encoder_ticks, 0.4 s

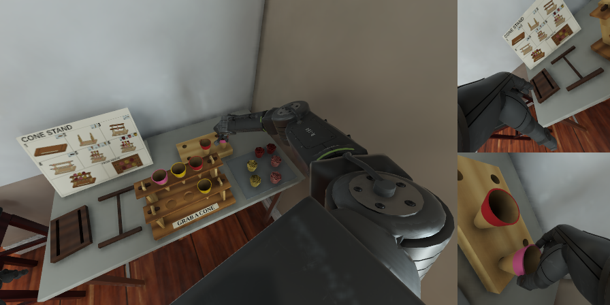R joints 66 39 -104 54 43 -29 44, 641 -367 121, 2 -30 -95, 100 9 -1, 31, tips 13 8 105, 12 68 106, 5 36 61, -8 34 55, -18 33 49. L joints -32 56 19 134 40 -65 30, 377 349 262, 0 0 -100, -100 0 0, 81, tips 13 10 103, 18 -89 104, 3 -89 105, -11 -90 102, -24 -88 86. Torso joints 930. Base. Head -34 52. Camera 116 -42 774, 51 -35 -78, -57 -82 0
2800,2489,860,2668,2539,1714,2546,31,13,8,105,12,68,106,5,36,61,-8,34,55,-18,33,49,1683,2686,2263,3572,2506,1314,2384,81,13,10,103,18,-89,104,3,-89,105,-11,-90,102,-24,-88,86,930,0,0,2048,1656,2634

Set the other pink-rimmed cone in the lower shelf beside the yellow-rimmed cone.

2857,2553,874,2785,2552,1642,2526,16,13,13,105,12,63,106,5,36,58,-8,34,51,-18,33,47,1683,2686,2263,3571,2506,1314,2384,81,13,10,103,18,-89,104,3,-89,105,-11,-90,102,-24,-88,86,930,0,0,2048,1658,2635
